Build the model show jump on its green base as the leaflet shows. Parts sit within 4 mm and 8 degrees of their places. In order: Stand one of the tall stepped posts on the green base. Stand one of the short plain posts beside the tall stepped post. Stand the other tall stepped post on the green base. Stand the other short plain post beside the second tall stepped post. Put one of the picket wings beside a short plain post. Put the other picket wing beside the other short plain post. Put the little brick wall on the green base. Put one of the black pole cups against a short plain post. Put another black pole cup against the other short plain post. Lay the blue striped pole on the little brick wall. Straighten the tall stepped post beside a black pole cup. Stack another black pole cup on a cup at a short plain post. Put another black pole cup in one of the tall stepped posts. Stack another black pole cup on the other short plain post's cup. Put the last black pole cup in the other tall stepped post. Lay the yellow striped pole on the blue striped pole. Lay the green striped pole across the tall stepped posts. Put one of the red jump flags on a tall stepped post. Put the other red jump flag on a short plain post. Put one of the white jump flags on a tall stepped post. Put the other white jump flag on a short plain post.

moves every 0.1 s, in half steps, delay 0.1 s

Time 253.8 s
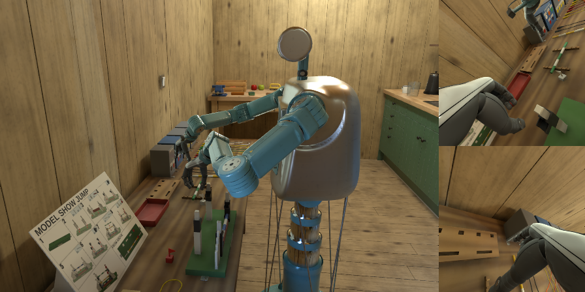C518 R454644645500600500435500576072t515488623i516605624m506544575e531591666 L477638551499600500587501451033t516477625i521430626m504430626e514594467

hold
hold
hold
hold
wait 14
R508510513500508500500t500508501i500491501 L490502490500508500500
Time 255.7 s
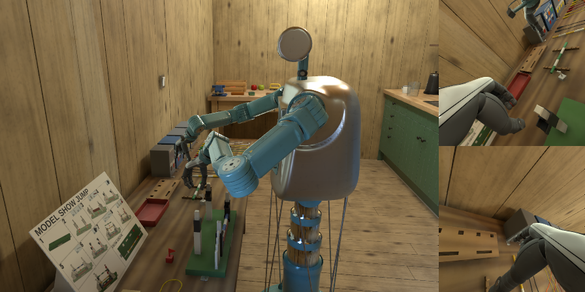C518 R454644645500600500435500576072t515488623i516605624m506544575e531591666 L477638551499600500587501451033t516477625i521430626m504430626e514594467

R516522529500518500500t500514501i500485501 L477506481500520500500
R525536546500528500500t500515500i500484497 L465512469500530500500
R533546557500534500500t500512495i500486489 L457514461500538497500
R536550562500538500500t499511488i500487483 L452516454500544497500
R537550565500538500500t500511484i500490487 L450514453501544498500
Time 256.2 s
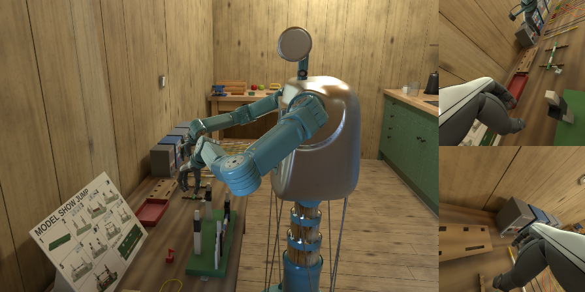C518 R458651653500600500449500586045t516504623i516585621m506544575e535594668 L471641545500600500575500434033t516477625i521430626m504430626e516590461

R537550565500538500500t501509487i501491493 L452514454502544501500
R537550565500540500500t501511492i501491498 L452512457500542500500
R536552562500540500500t501511497i501494499e512512501 L462510467500534500500
R536552562500538500500t500506499e507510500 L474506478502524501500
R535554561500538500500t500501499i500498499m500500499 L488504489
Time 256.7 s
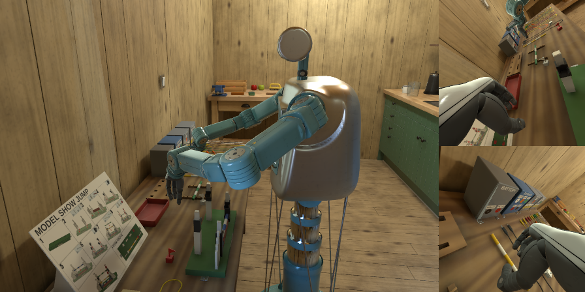C518 R468665670500600500483500599021t517521607i517570608m506544575e540599669 L458644533500600500546500411033t516477625i521430626m504430626e515585459

R531552555503534500500t500497500i500498500 L497502498500504500500
R523546539503524500500t501500500
R513536522500512500500t501503501
R506520509t500504500m500500501 L501500498
R502506504t500503499i501496499m501500500
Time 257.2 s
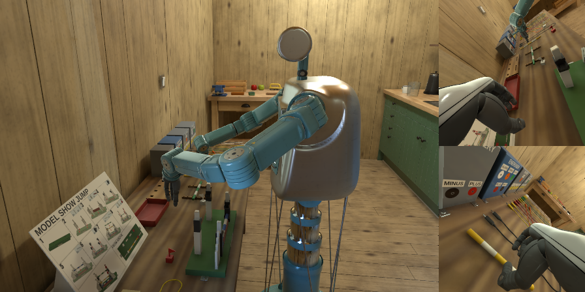C518 R475677682500600500509500600018t517523606i517568607m506543574e540602667 L457644532500600501541501409033t516477625i521430626m504430626e514585459

Rt500501499i500499500m500500501
R500500500t500502499i500498499m500500499
Rt500500501i500502501m500500501
Rt500500501m500501500
Rm500500501
L500502497
hold
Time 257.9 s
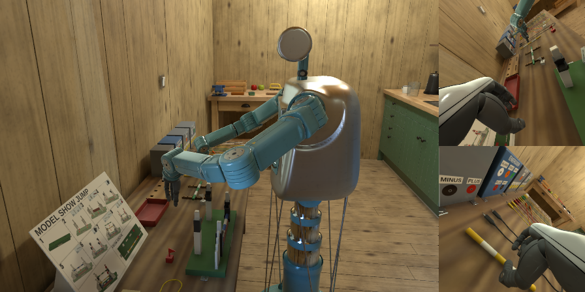C518 R475678683500600500509500600014t517526607i518568608m506544575e540603667 L457644532500600501541501409033t516477625i521430626m504430626e514585459

L500500500
hold
hold
R498516499t500501499i500499499m500500499
R500530497t500504498i500496498m500500498
R500536497t500501499i500498499m500500499
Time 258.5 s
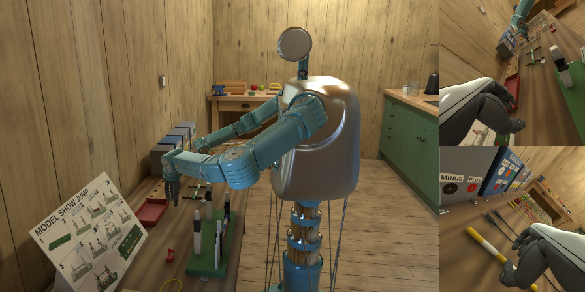C518 R475680683500600500509500600014t517527606i518567607m506543574e540603666 L457645532500600501541501409033t516477625i521430626m504430626e514585459

R500532500t500504499i500496499m500500498
R498520499t501507498i501494498m500500497
Rt500500501i500501501m500500501
hold
hold
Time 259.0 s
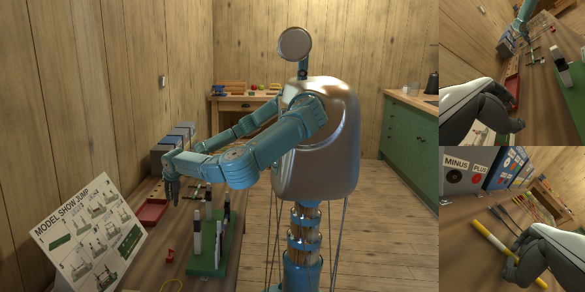C518 R475686682500600500509500600007t517532605i518563606m506543572e538605662 L457645532500600501541501409033t516477625i521430626m504430626e514585459

Rt500501501i500498501
Rt500504500i500496500
Ri500495500
Rt500504500i500495500
Ri500495500
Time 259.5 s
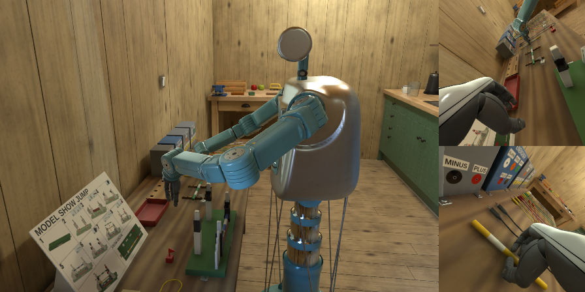C518 R475686682500600500509500600005t517533606i518562608m506543574e539605662 L457645532500600501541501409033t516477625i521430626m504430626e514585459

Ri500495500
Rt501502500i501495500
Rt500498500i500499500
Rt501501498i501498498m500500499
Rt501504497i501496497m500500497
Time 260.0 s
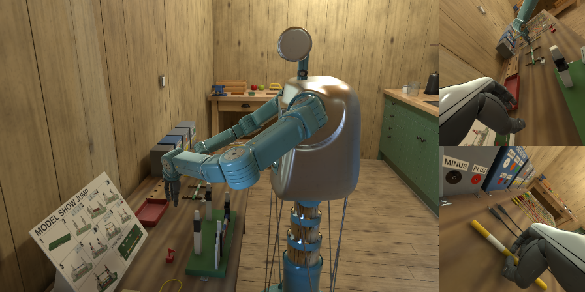C518 R475686682500600500509500600001t517534607i519557608m506543574e539605662 L457645532500600501541501409033t516477625i521430626m504430626e514585459

R501498498t501506496i501494496
R501484498t500506497m500500497
R502470501500498500500t500507497i501493497m500500497
R499468502500488500500m500500497
R499470502500474500500m500500497
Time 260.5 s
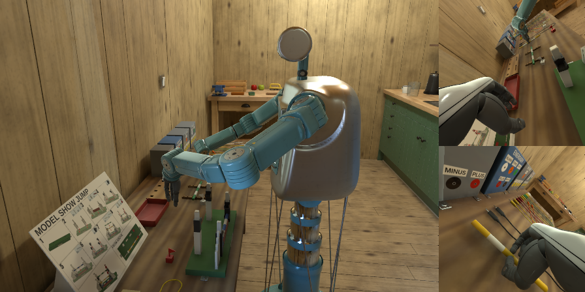C518 R475681682500600500507500600001t518534606i519557608m506543570e540604664 L457645532500600501541501409033t516477625i521430626m504430626e514585459

R500470500500456500500
R502470501500442500500m500500497e543472559
R503470500500434500500e546464562
R500468500500430500500m500500497
R500466500500428500500
